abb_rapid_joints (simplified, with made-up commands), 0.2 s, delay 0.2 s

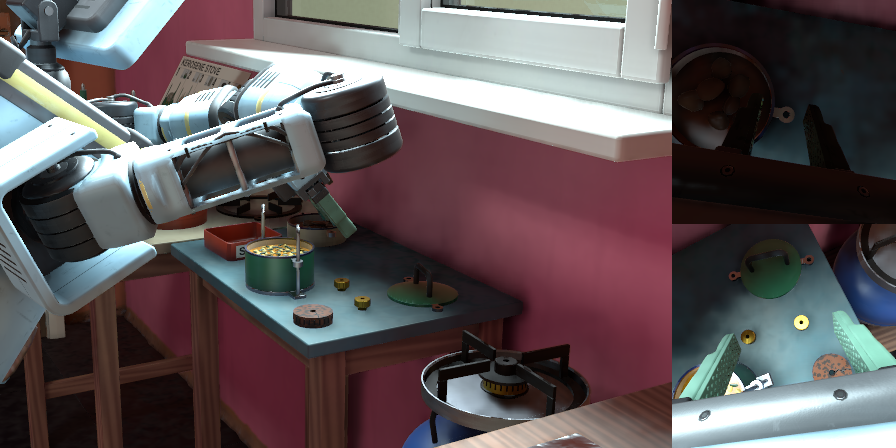R joints 152 41 -102 128 -110 93 107, 523 -195 880, 57 -22 -79, -37 -93 0, 88. L joints 123 19 -82 78 62 -74 -132, 707 58 803, 51 -12 -85, -24 -97 -1, 40. Torso joints 235. Base. Camera -342 -1289 1255, 60 76 -26, 79 -62 1
T_ROB_R: MoveAbsJ [151.6,41.3,-102.3,128.2,-109.7,93.0,107.1], v10, fine, tool0;
T_ROB_R: g_MoveTo 87.8;
T_ROB_L: MoveAbsJ [123.3,18.6,-82.1,78.3,61.7,-73.9,-132.4], v10, fine, tool0;
T_ROB_L: g_MoveTo 39.7;
Set_torso [234.9];
Set_base [0.0,0.0,0.0];

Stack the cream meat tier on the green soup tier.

T_ROB_R: MoveAbsJ [148.8,54.6,-104.9,123.4,-112.2,87.0,93.5], v300, fine, tool0;
T_ROB_L: MoveAbsJ [123.2,18.7,-82.2,78.4,61.6,-73.8,-132.3], v10, fine, tool0;
